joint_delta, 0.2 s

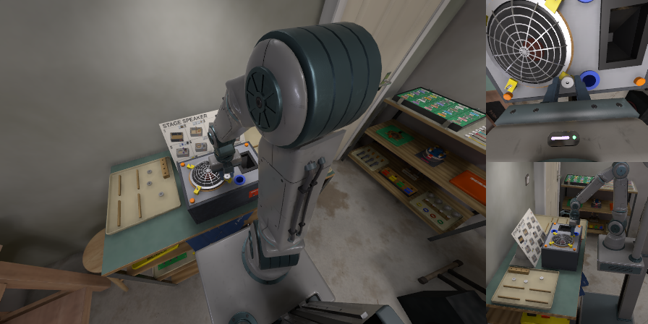R joints 19 2 22 138 -1 38 -172, 368 17 1051, 2 0 -100, -7 -100 0, 29. Torso joints 592. Base. Camera -7 118 1599, 58 -27 -77, -42 -91 0

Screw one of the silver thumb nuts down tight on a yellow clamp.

R490498490502499497720493 B500500500
